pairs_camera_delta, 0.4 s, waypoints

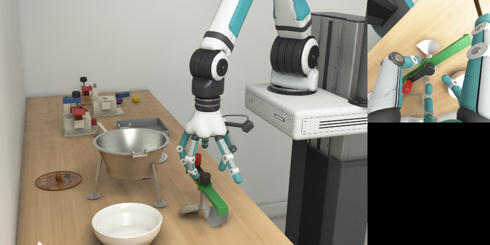R 53 109 1150, -1 95 31, -96 8 -28, 64, tips 0 -41 146, 113 -37 129, 24 32 147, -23 32 147, -113 -37 129. Camera 588, 1 -95 -31

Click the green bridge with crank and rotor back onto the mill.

position x=+0 y=+40 z=+12 rotation rx=-0.1 ry=+0.0 rz=+0.1 grip=-14 thumb thumb_x=+0 thumb_y=+7 thumb_z=+0 index index_x=+0 index_y=+0 index_z=+0 middle middle_x=-5 middle_y=-6 middle_z=+0 ring ring_x=+5 ring_y=-6 ring_z=+0 little little_x=+0 little_y=+0 little_z=+0
